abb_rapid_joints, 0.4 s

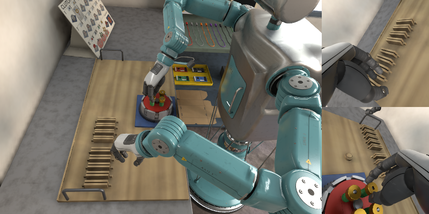R joints 110 17 -102 110 62 -56 64, 466 59 965, 1 4 -100, 75 66 3, 3, tips 4 33 125, 26 58 126, 6 44 74. L joints 83 71 -68 104 82 -61 6, 539 338 975, 0 1 -100, -90 44 0, 25, tips 15 -27 124, 24 -67 125, 6 -67 125. Torso joints 261. Base. Camera 508 676 1552, -8 -69 -72, -100 4 8
T_ROB_R: MoveAbsJ [110.0,17.2,-101.7,109.9,62.1,-55.6,63.7], vmax, fine, tool0;
T_ROB_R: g_MoveTo 3.1;
T_ROB_R: Set_thumb [3.7,32.9,124.5];
T_ROB_R: Set_index [26.1,58.3,125.7];
T_ROB_R: Set_middle [6.2,43.5,73.8];
T_ROB_L: MoveAbsJ [83.1,70.7,-67.7,103.7,82.0,-61.3,6.1], vmax, fine, tool0;
T_ROB_L: g_MoveTo 25.1;
T_ROB_L: Set_thumb [15.3,-26.7,124.3];
T_ROB_L: Set_index [24.0,-66.8,125.2];
T_ROB_L: Set_middle [6.3,-66.8,124.9];
Set_torso [261.2];
Set_base [0.0,0.0,0.0];

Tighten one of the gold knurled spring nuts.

T_ROB_R: MoveAbsJ [109.9,17.3,-101.7,109.7,62.0,-55.5,63.5], vmax, fine, tool0;
T_ROB_R: g_MoveTo 0.0;
T_ROB_R: Set_thumb [14.6,35.8,122.6];
T_ROB_R: Set_index [17.1,58.1,124.9];
T_ROB_R: Set_middle [6.1,43.5,73.9];
T_ROB_L: MoveAbsJ [83.2,70.6,-67.7,103.7,81.9,-61.3,6.1], vmax, fine, tool0;
T_ROB_L: g_MoveTo 25.5;
T_ROB_L: Set_thumb [15.0,-26.4,124.3];
T_ROB_L: Set_index [24.0,-66.9,125.2];
T_ROB_L: Set_middle [5.8,-66.4,124.8];
Set_base [0.0,-0.2,0.0];
